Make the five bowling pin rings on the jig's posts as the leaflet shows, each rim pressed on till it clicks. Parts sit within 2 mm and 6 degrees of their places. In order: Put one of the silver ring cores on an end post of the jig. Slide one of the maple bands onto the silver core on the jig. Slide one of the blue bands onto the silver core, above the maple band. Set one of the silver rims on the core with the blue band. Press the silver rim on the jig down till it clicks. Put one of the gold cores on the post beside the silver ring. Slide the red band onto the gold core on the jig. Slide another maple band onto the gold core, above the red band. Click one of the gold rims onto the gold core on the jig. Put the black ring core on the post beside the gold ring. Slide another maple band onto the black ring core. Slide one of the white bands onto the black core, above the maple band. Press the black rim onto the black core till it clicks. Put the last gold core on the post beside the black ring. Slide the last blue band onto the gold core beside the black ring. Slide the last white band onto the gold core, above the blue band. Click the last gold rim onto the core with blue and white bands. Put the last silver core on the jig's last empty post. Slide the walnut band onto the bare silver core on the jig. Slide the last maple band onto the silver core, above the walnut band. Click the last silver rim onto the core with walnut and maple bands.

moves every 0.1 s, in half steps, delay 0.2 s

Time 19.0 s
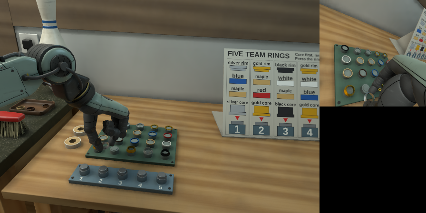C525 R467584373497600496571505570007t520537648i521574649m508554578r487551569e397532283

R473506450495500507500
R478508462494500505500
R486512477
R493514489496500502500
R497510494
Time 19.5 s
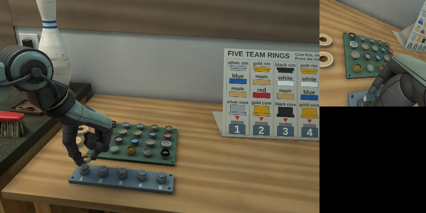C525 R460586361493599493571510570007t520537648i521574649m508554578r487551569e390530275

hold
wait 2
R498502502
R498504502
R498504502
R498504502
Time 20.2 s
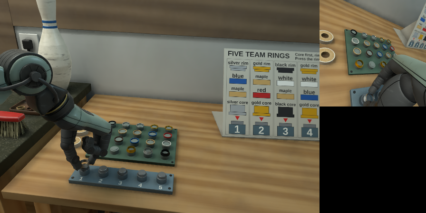C525 R459588361492599491571512569007t520537648i521574649m508554578r487551569e390530275

Rt502504499
hold
R500500500
hold
Ri500498500
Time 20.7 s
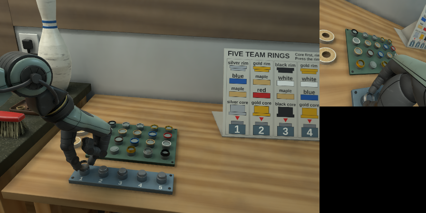C525 R459588361492599491571512569007t521538648i521574649m508554578r487551569e391530275

R502500500t500502500
Ri500499500m500500501r500500501
Ri500498500m500499502r500499502
Rm500499503r500499503
Rt499502500m500500503
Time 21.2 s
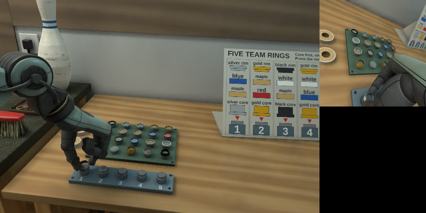C525 R460588361492599491571512570008t521538648i521575650m508553579r487551570e391530275

Ri500497499m500500503r500500502
Rr500500502
Rm500500502
hold
R500500498
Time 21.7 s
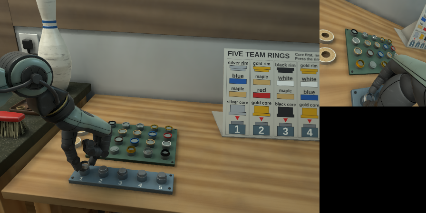C525 R459588361492599491571512569007t520537649i521574650m508553583r487550573e391530275

Rm500500501
hold
R500502500
hold
hold
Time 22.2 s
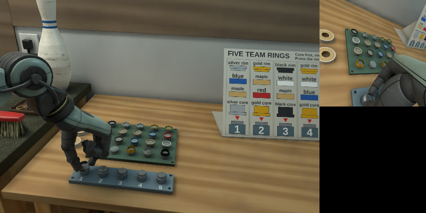C525 R459588361492599491571512570007t520537649i521574650m508553584r487550574e390530275

hold
hold
R498500500
R498502500
R500504500
R500506500
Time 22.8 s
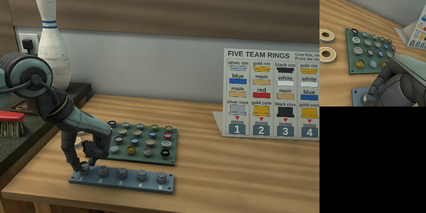C525 R459589361492599491571512569007t520537649i521574650m508553584r487550574e390530275

hold
R500502500
R500502500
hold
Rr500499501
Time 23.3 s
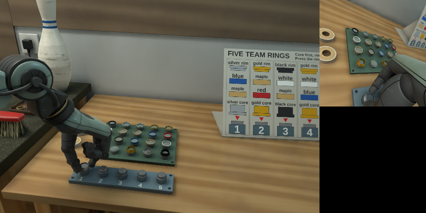C525 R459590361492599491571512569007t520537649i521574650m508553584r487550574e390530275

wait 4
Rt500501500i500499500
Rt500499500i500499500
Ri500501500
Rt500499500
Rt500499500i500502500
Rt500498500
Rt500495500i499505500
Rt500493500i499508500m500500502r500500502
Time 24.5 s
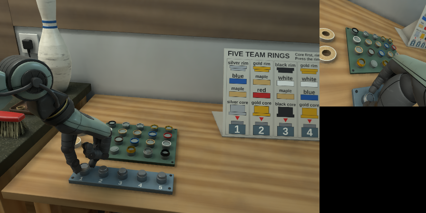C525 R459590361492599491571512569010t520536649i521576650m508553584r487549575e390530275

Rm500500503r500500503
Rr500500504
Rm500500503
hold
hold
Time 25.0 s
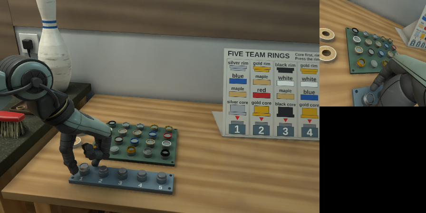C525 R459590361492599491571512569020t520529649i520584650m508553587r487549578e390530275

hold
R498488504502500500500
R499474508
R500474520502500498500
R502480536502500496500
R503488552504500496500
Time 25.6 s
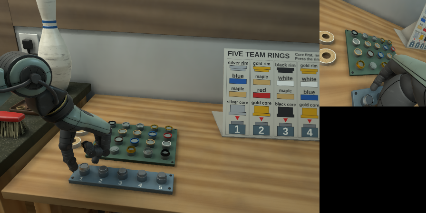C525 R459587362492599492571511570021t520529649i520584650m508552589r487549579e391530275

R503492566506500497500
R504498576506500497500
R506502580506500495500
R508502576506500495500
R507502570506500495500
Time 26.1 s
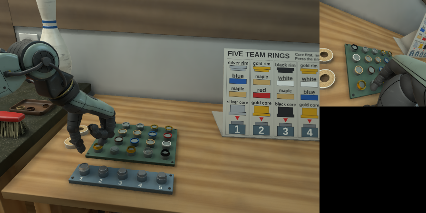C525 R460584377495600496571506570021t520529649i520584650m508552589r487549579e398532283

R506506556
R502510540504500498500
R502514524504500498500
R501518510504500498500
R500512504
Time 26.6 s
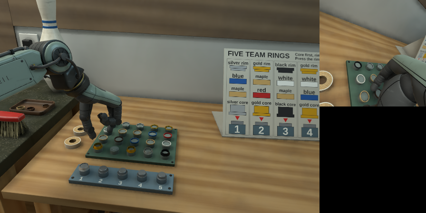C525 R462586395499600499572501570021t520529649i520584650m508552589r487549579e404531294

hold
hold
hold
R500506500
R500512500
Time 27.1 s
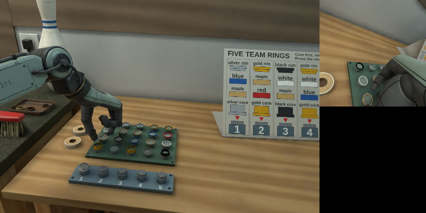C525 R462588396500600500572500570021t520529649i520584650m508552589r487549579e404531294

R500514500
R500512500
R500506500
hold
hold
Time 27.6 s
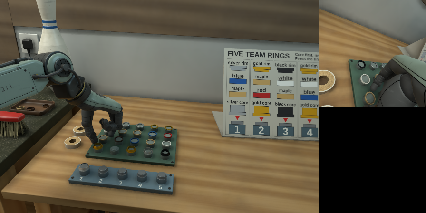C525 R462591396500600500572500570021t520529649i520584650m508552589r487549579e404531294

Rt500503500i500496500
R500502498t500505499i500496499r500500499
Rt500502500i500499500r500500501
Rt500501500i500498500r500500501
Rt500503500i501496500m500500498r500500498
Rt500502500i500498500m500500501r500499500
Rt499504500i500496500r500500501
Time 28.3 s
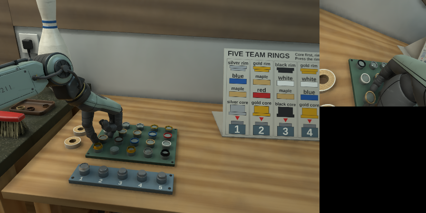C525 R462591396500600501572500570017t520532649i520582650m508553589r487549580e404531294

Rt500502499i500497499m500500501r500500501
Rt499500500i500499500
Rt500501500i500498500
Rt500505499i500496499m500500497r500500497
Ri501495499m500500496r500500496
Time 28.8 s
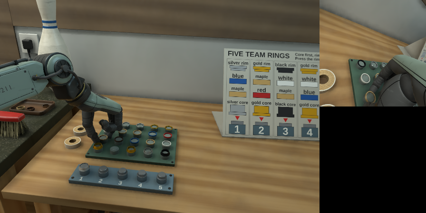C525 R462591396500600500572500570012t519534648i521577650m508552589r487548580e404531294

Rm500500496
Rm500500496r500500497
Ri500495499m500500496r500500497
Rm500500496r500501497
hold
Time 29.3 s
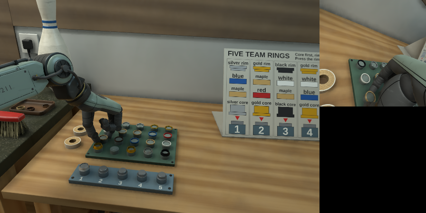C525 R462591396500600500572500570010t519536648i521577650m508553584r487548575e404531294

hold
R500498500r500501498
R500494500
R500492500
R500490500
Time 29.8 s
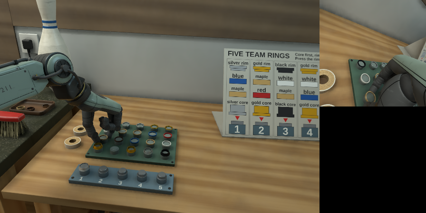C525 R462591396500600500572500570010t519536648i521576650m508553581r487550571e404531294

R500490502
R500492502
hold
hold
hold
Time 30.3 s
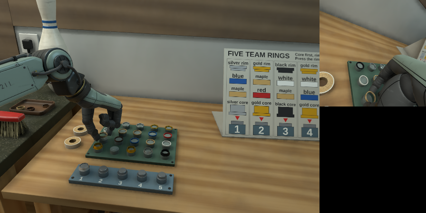C525 R462589396500600501572500570010t519535648i521576650m508553580r487550571e404531294

R500488496
R499478492
R498478480
R496482464
R494488444502500500500
R495492432
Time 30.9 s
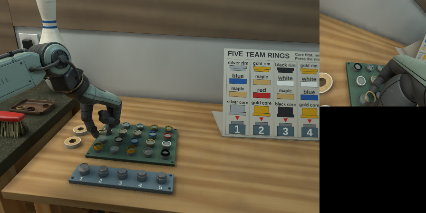C525 R462585393500600501571499570010t519535648i521576650m508553580r487550571e402532290

R494498422
R494502420500500498500
R492504422
R493504428502500500500
R495506450
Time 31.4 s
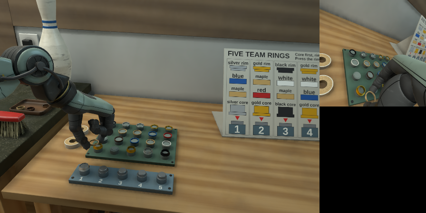C525 R460584375501600502571498570010t519535648i521576650m508553580r487550571e394531277

R498504478
R500502496
hold
hold
hold
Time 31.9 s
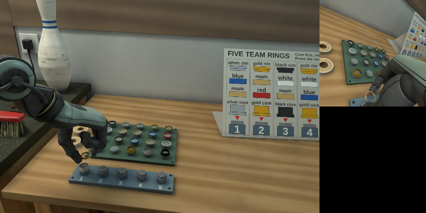C525 R459584364501600503571497570010t519535648i521576650m508553580r487550571e387529270

hold
hold
Re500506500
R500498500e500514500
Re500520500
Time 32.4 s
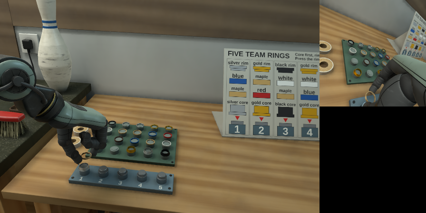C525 R459585364501600503571497570010t519535648i521576650m508553580r487550571e387529270

Re502522500
Re502526502
Re502532502
Re504536504
Re505538506
